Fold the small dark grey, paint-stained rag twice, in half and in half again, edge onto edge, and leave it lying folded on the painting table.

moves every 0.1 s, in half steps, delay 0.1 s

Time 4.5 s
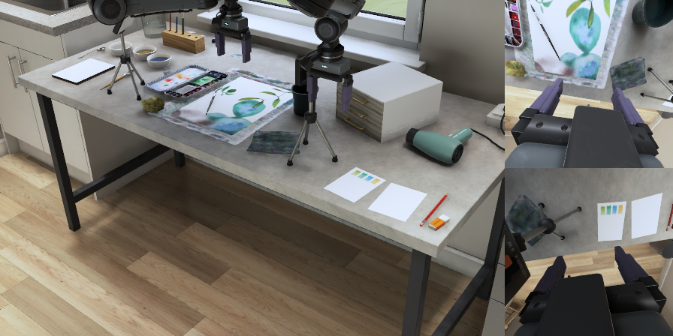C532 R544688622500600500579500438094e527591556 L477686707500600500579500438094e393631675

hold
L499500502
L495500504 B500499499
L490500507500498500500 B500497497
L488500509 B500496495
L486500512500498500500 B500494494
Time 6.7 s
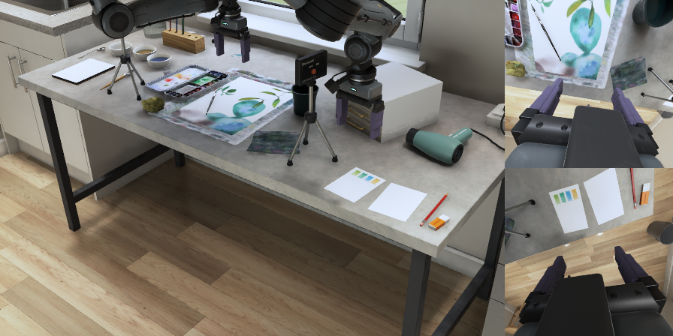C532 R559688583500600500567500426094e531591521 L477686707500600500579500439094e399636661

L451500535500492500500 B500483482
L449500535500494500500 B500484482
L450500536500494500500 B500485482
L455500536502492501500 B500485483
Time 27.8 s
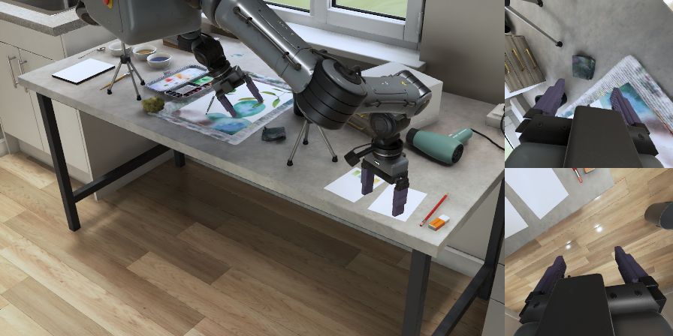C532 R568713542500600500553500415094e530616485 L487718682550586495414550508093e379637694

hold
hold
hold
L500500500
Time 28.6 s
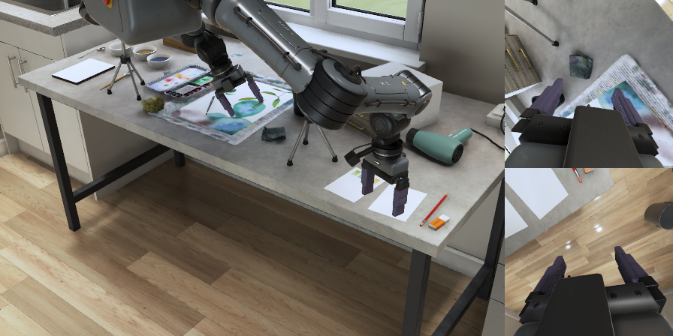C532 R568713541500600500553500415094e530616485 L487718682547588495412547508094e380637695

hold
hold
hold
hold
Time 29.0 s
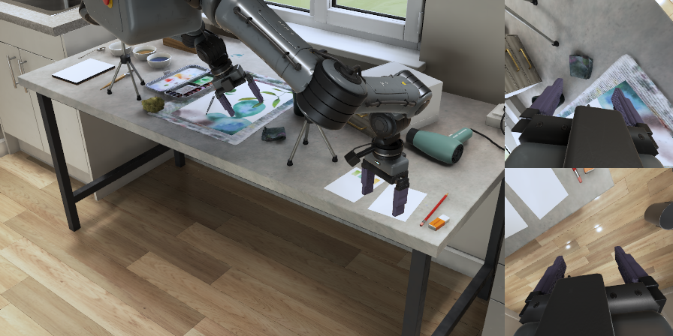C532 R568713541500600500553500415094e530616485 L487718682547588495412547508094e380637695

done
